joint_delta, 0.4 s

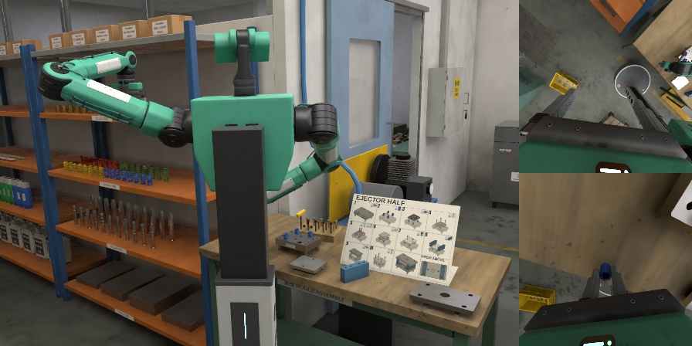R joints 63 8 -118 95 -123 64 103, 372 41 41, 0 0 -100, -3 -100 0, 21. L joints 41 123 -18 120 125 -100 17, 301 505 642, 0 0 -100, 0 -100 0, 110. Torso joints 868. Base. Camera -1424 -196 773, 97 11 -22, 10 -99 -4

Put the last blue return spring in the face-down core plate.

R549591492599503500494479 L500500499501500501500500 B500500500
